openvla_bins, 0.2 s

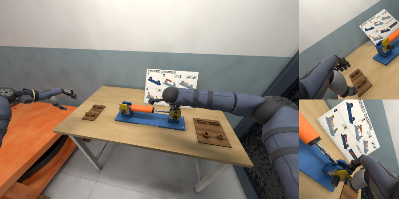R 162 66 609, 36 75 55, 16 -63 76, 14, tips 15 33 125, 23 61 126, 6 61 125, -10 41 64, -22 40 58. L -466 19 582, 25 59 76, -36 79 -49, 62, tips 15 -9 124, 21 -86 125, 4 -85 125, -13 -86 121, -27 -88 109. Head 1 37. Camera 568, 0 -80 -60

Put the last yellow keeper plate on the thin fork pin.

129 113 114 128 128 128 38 128 128 128 128 128 128 128 128 128 128 128 129 128 128 129 128 128 128 128 128 128 164 128 128 128 128 128 128 128 128 128 128 128 128 128 128 128 128 128
